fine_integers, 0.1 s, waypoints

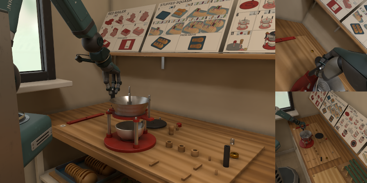R 480 -218 207, 6 -3 -100, 87 -49 7, 8, tips 15 33 124, 24 56 125, 6 56 125. Base. Camera -472 -366 382, 98 4 -18, 4 -100 0
47956,-21803,20674,26614,15594,504,830,1489,3296,12394,2373,5604,12508,621,5648,12488,0,0,0

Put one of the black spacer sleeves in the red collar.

47955,-21804,19566,26602,15572,505,0,1548,4713,11964,2205,4910,12289,570,5020,12212,-2,0,4
